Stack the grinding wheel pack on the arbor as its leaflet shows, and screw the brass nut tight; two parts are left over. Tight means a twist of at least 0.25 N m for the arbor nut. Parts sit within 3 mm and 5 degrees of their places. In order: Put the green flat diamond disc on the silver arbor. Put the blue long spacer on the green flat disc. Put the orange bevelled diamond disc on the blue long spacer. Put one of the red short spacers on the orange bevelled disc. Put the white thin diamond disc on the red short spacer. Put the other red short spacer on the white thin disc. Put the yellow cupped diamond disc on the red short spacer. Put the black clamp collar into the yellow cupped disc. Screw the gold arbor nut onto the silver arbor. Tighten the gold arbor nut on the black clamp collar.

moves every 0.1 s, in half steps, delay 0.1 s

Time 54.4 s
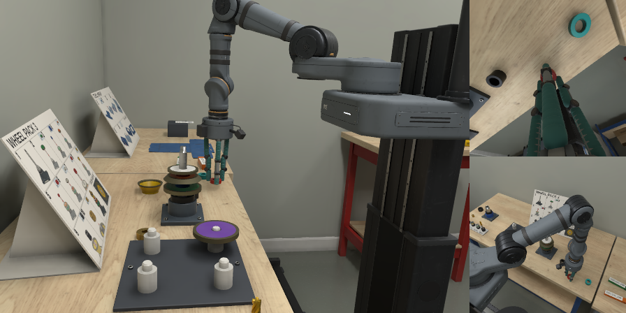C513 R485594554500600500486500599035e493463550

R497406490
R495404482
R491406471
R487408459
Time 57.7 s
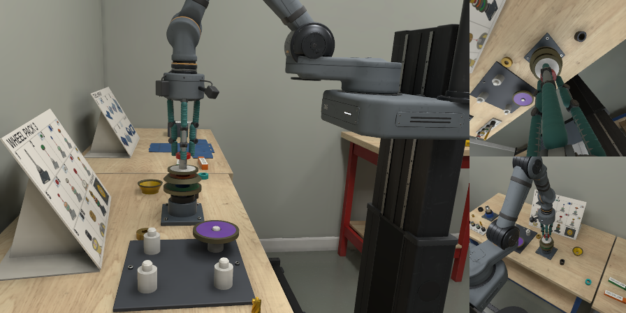C513 R466561491500600500486500599035e495435493

R500530500
R500520500
hold
R500502500
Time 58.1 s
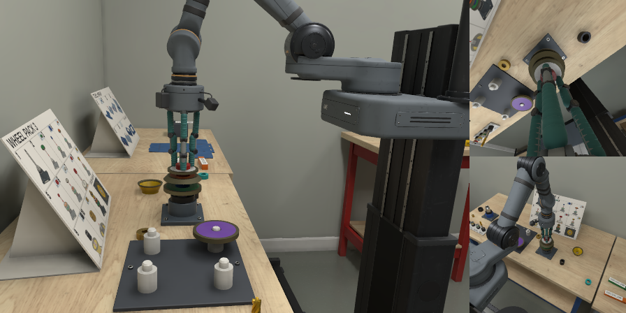C513 R466567491500600500486500599035e491439493

hold
hold
R500502500500500500540
R500500500500500500540
R500498500500500500540
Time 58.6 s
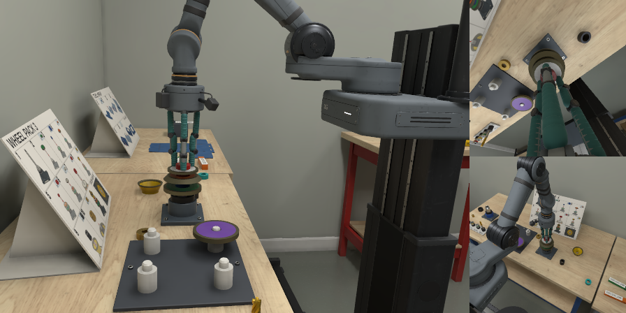C513 R466567491500600500486500599037e491439493

R500494500500500500540
R500476500500500500540
R500454500500500500537
R497430504
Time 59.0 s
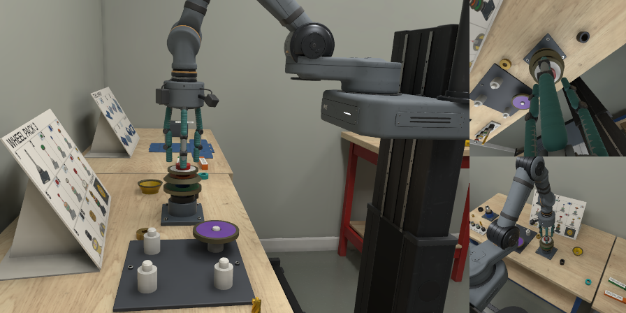C513 R466563491500600500486500599070e492438493

R493418513
R477430537
R459450563
R448478580
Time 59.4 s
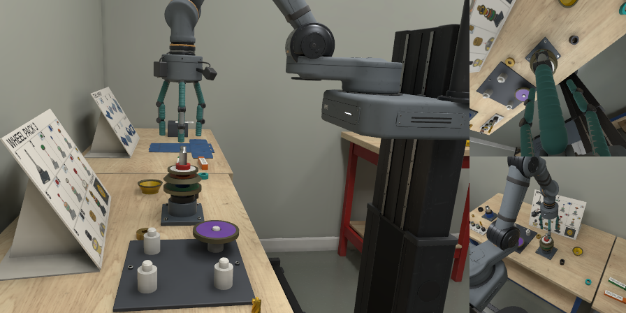C513 R462548496499600500486500599094e502430495

R442498587
R444512586
R445518584
R446528581
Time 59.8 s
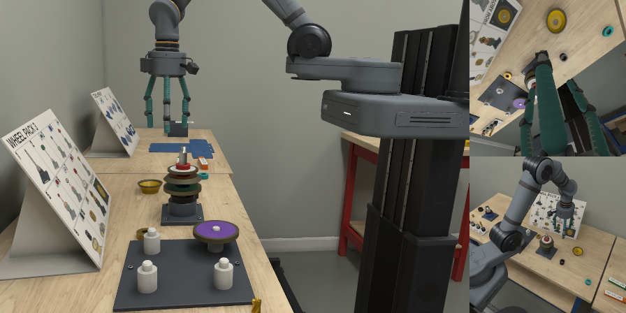C513 R450547514501600500486501599094e497435506

R448540577
R453552573
R458564566
R465578553
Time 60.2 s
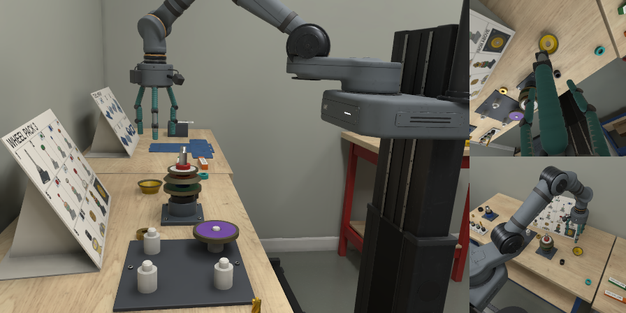C513 R440557530501600499486501599094e487447517

R472588537
R481586524
R489580513
R495562507
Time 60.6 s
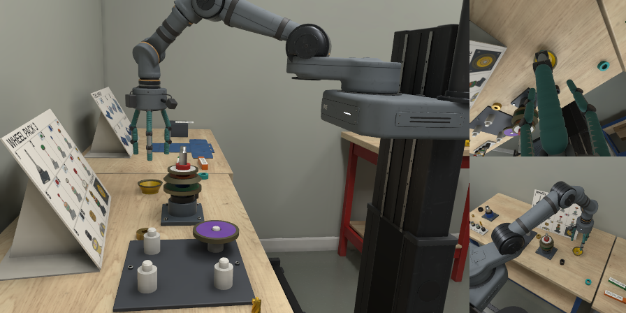C513 R435575537501600499486501599094e480463524

R496542502
R497522499
R499508498
hold
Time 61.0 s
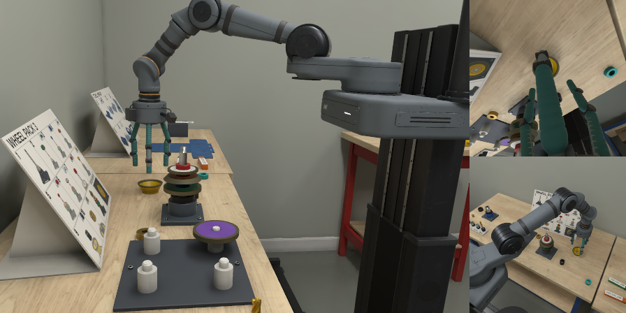C513 R434583538500600500486500599094e477471525

hold
R501522497
R500546496
R498554496
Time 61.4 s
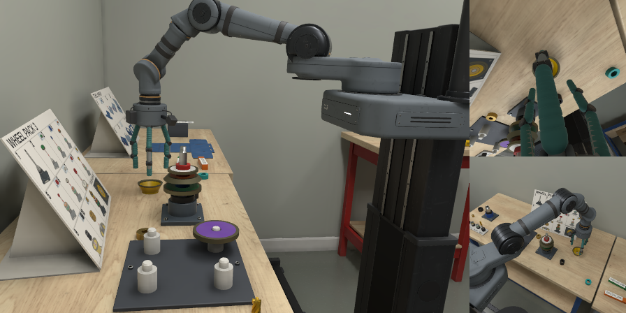C513 R435586537500600500486500599094e477472525

R498550496
R499540498
R500528500
R500514500
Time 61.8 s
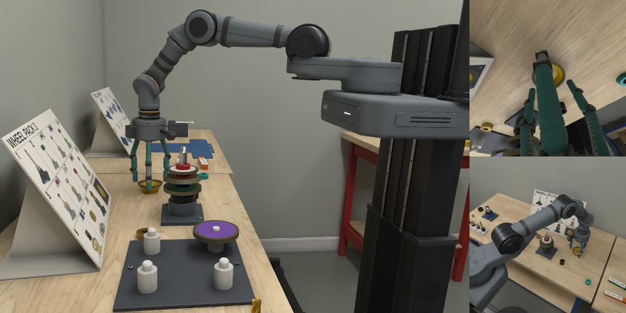C513 R434596537500600500486500599094e475481525

hold
R500500500
hold
R500500500500500500470
hold
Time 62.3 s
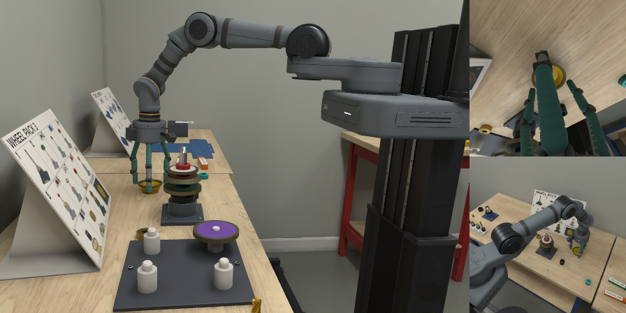C513 R434597537500600500486500599094e475482525

hold
hold
hold
hold
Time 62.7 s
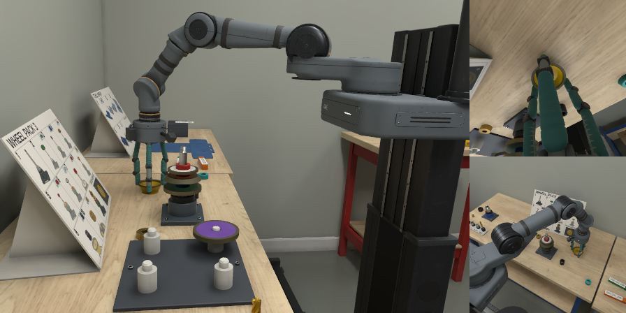C513 R434597537500600500486500599074e475482525

hold
hold
hold
hold
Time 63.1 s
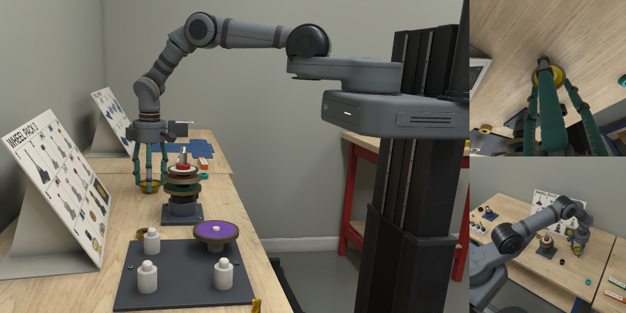C513 R434597537500600500486500599073e475482525

R500480500
R500454500
R502428499
R504412495
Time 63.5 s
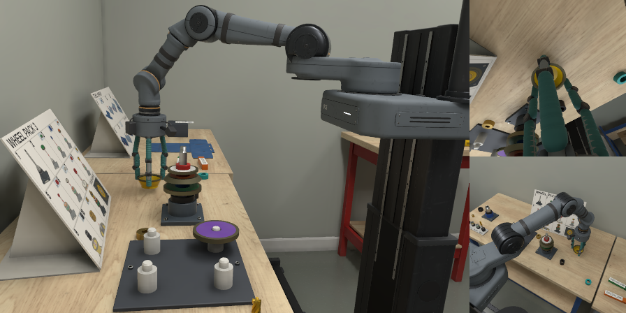C513 R434591537500600500486500599073e476478525

R507400492
R510398485
R516398475
R523400467
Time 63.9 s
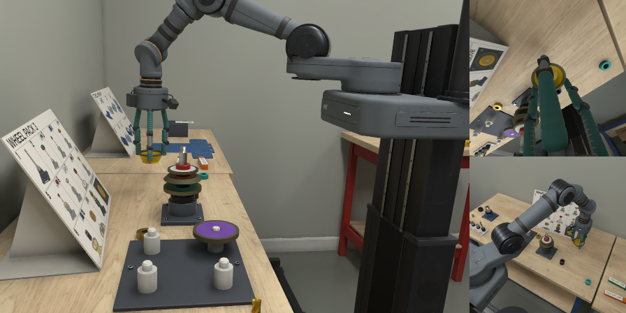C513 R436569535499600500486500599073e480461523

R529406457
R535414447
R543428436e548436463
R549440426
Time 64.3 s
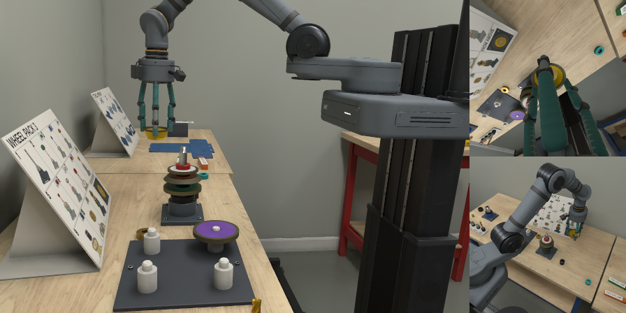C513 R442550525499600500486499599073e489444516

R555454421
R557468415
R558480410
R559492412
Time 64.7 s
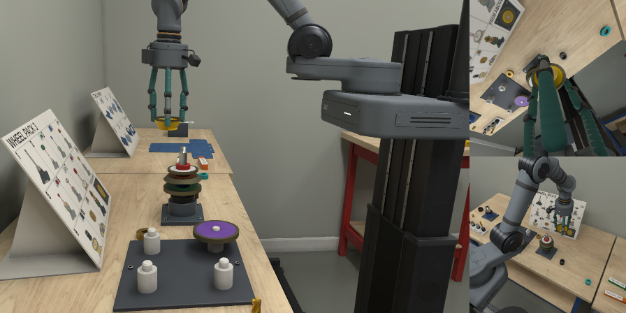C513 R454541508499600500486500599073e500432506

R554504419
R546516433
R529526457
R513532482
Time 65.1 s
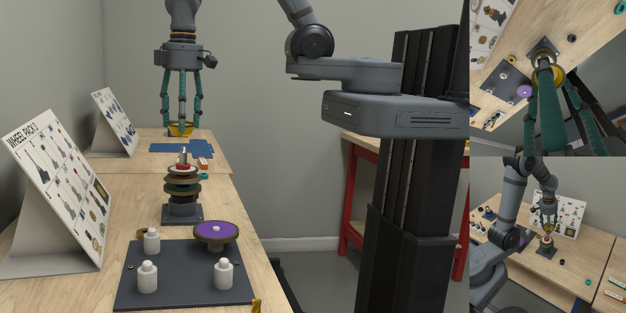C513 R465543492500600501486499599073e507427496

R503522494
R502508499
hold
hold
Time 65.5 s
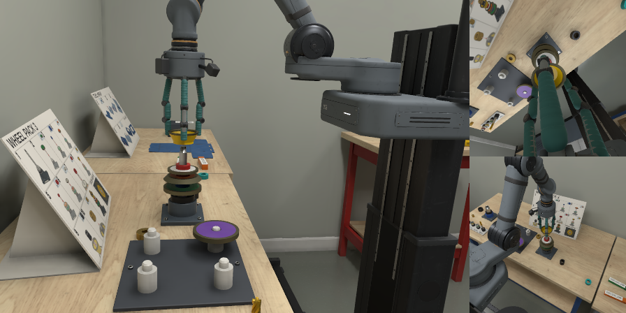C513 R466547490500600500486500599073e505428494

hold
R498500501
R498502501
R498510501
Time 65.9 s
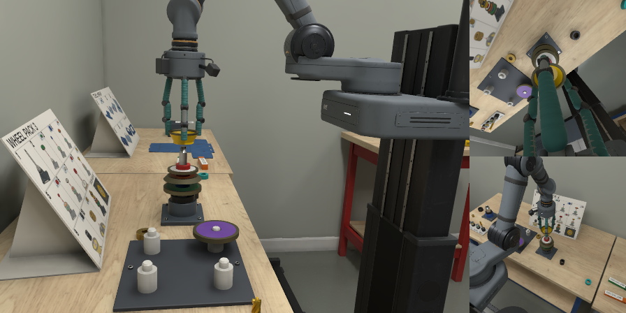C513 R466547491500600500486500599073e505428494

R498520501
R500528500
R499534498
R500540500
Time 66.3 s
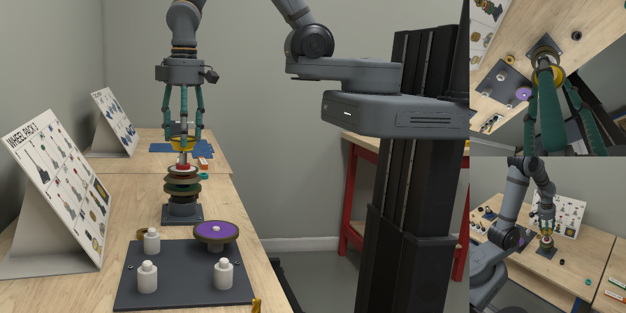C513 R465552491500600500486500599073e502430494

R500542500
R500536500
R500524500
R500510500
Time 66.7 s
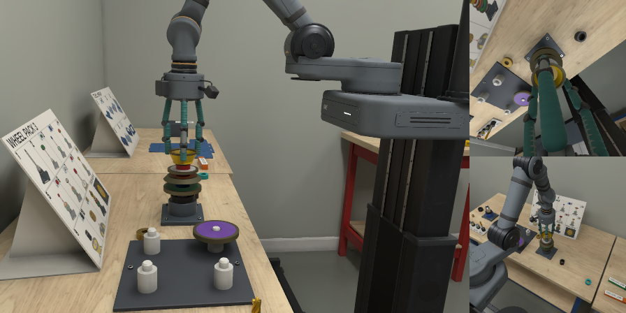C513 R466560491500600500486500599073e496435493

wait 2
R500500500500500500515
hold
R500498500
R500494500
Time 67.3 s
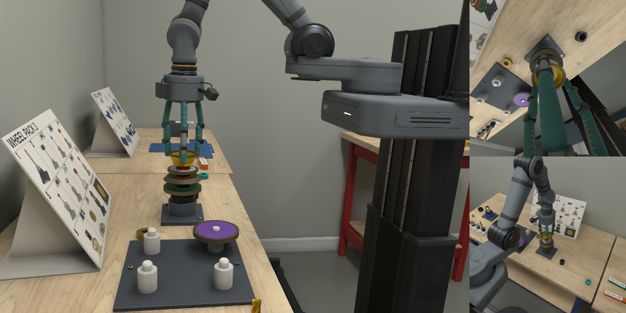C513 R466561491500600500486500599073e495435493

R500474500
R501452506
R503440530
R507440560
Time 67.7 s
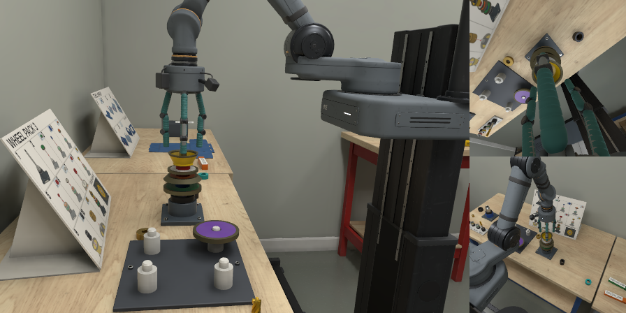C513 R466553492500600500486500599088e499432494

R509462586
R510486604
R510502608
R510510604
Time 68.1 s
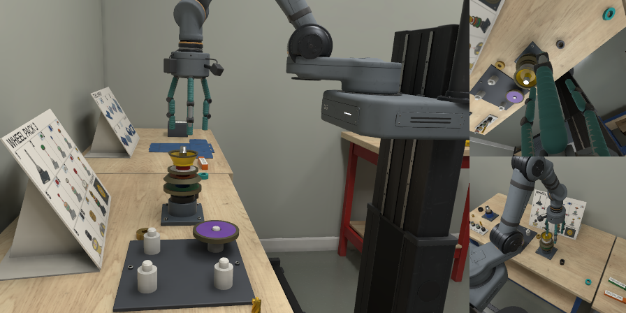C513 R467547511500600500486500599088e506428505

R509536586
R506568562
R503592535
R498602513
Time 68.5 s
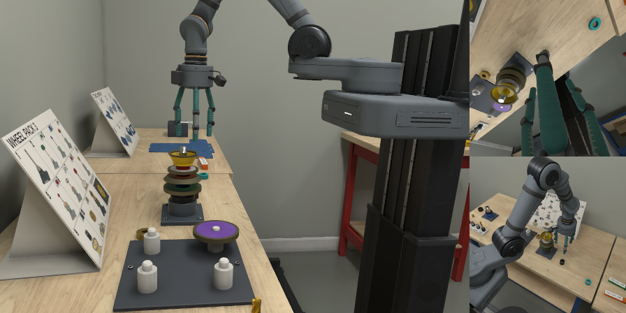C513 R469557528500600499486501599088e503433518

R498598501
R499586498
R501566497
R501546497
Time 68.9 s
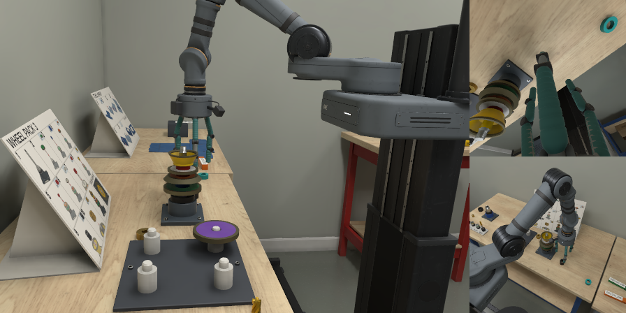C513 R469577528501600500486500599088e490446523

R499524498
R499508498
hold
hold
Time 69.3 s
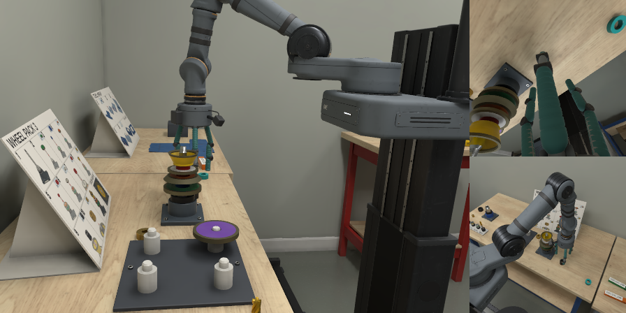C513 R469582528500600500486500599088e486452524

hold
R501522497500500500464
R501544497
R499552498
R499548498
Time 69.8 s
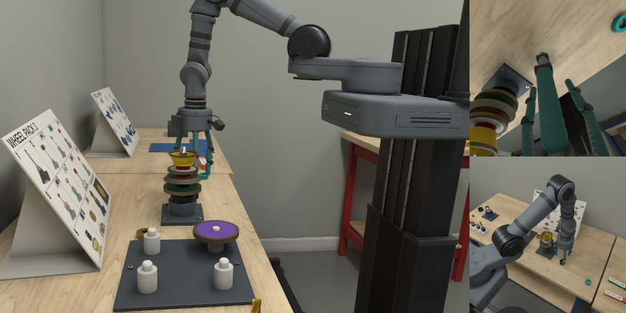C513 R469586528500600500486500599082e484455524

R501538497
R500526500
R500514500
R500504500
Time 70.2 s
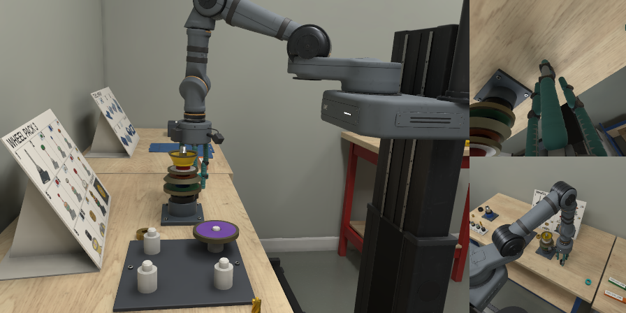C513 R469595527500600500486500599052e480463525

hold
hold
R500500500500500500468
hold
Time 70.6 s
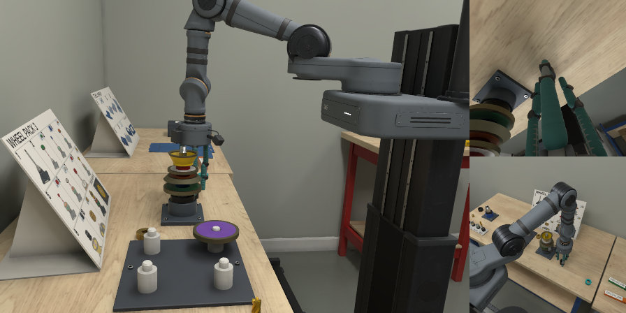C513 R469596527500600500486500599052e480464525

hold
hold
hold
hold
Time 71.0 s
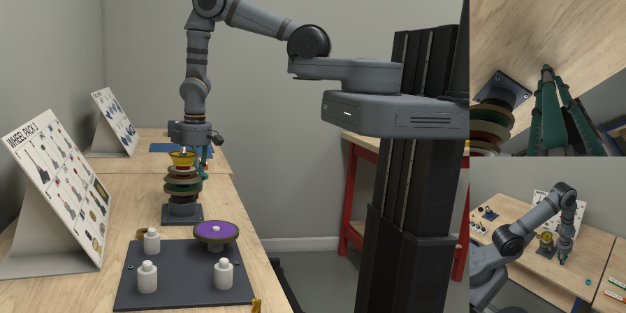C513 R469596527500600500486500599032e480464525

hold
hold
hold
hold
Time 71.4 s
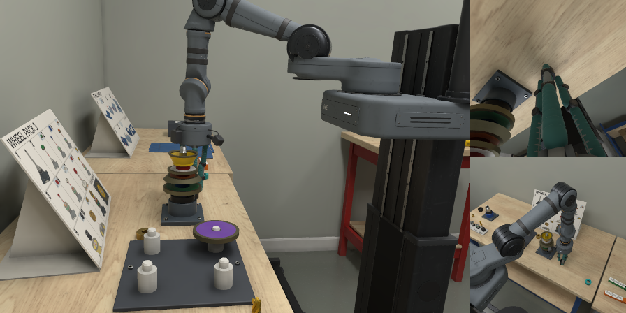C513 R469596527500600500486500599032e480464525

R500480500
R500456500
R502432499
R501416497
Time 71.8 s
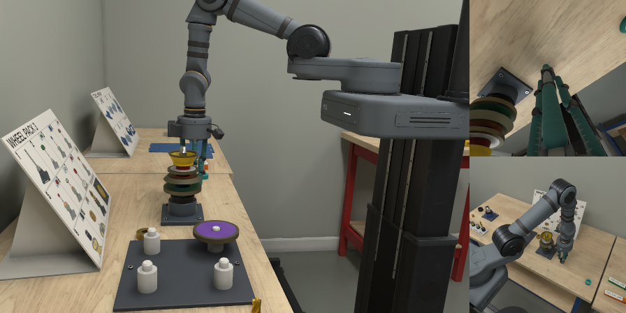C513 R469589527500600500486500599032e482459524

R502406495
R500402491
R499402485
R497400477
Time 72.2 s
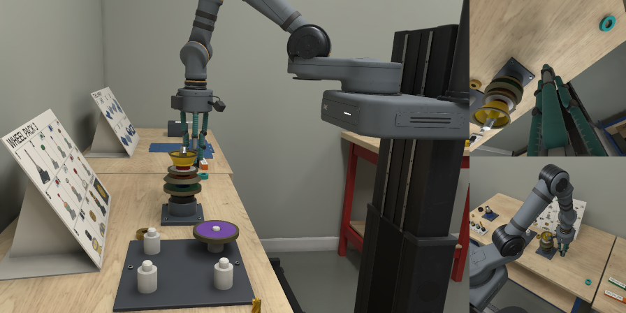C513 R469569526499600500486500599032e492443521

R498404467
R497410456
R494420442
R491432428
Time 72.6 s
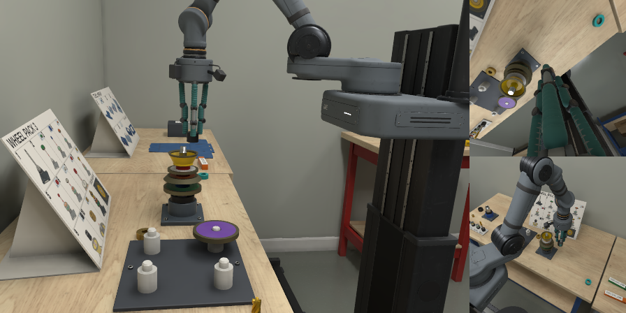C513 R468548518499600500486500599032e505430513

R490454413
R490476405
R489498408
R491516423
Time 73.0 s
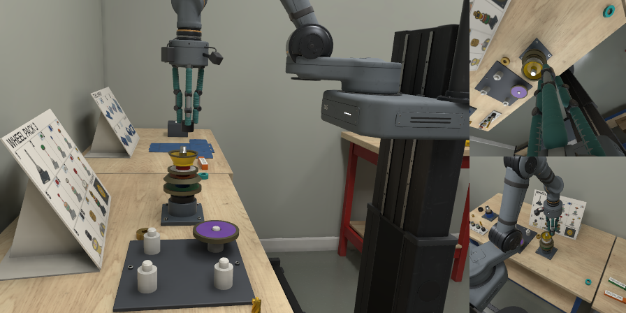C513 R467540500500600500486500599032e510426501

R492528452
R497530481
R500520496
hold
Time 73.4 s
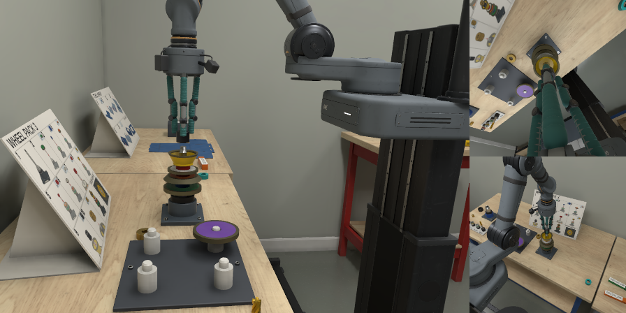C513 R465546491500600500486500599032e506428494

hold
hold
R500500500
hold
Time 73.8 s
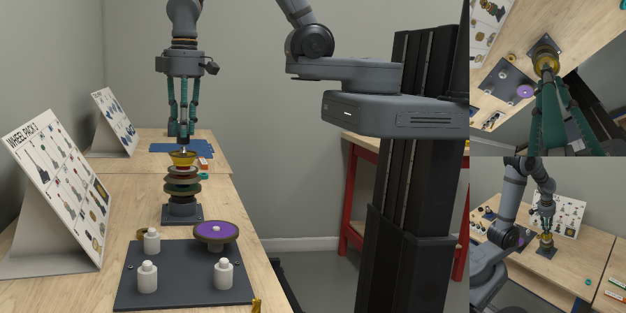C513 R465546491500600500486500599032e505428494

R500502500
R500508500
R503518501
R500524500
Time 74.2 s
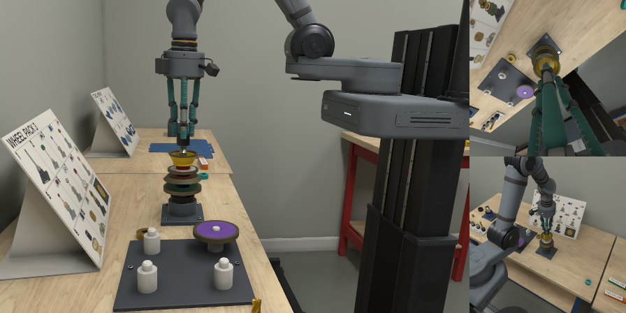C513 R465547491500600500486500599032e505429494

R500528500
R500530500
R500532500
R500528500
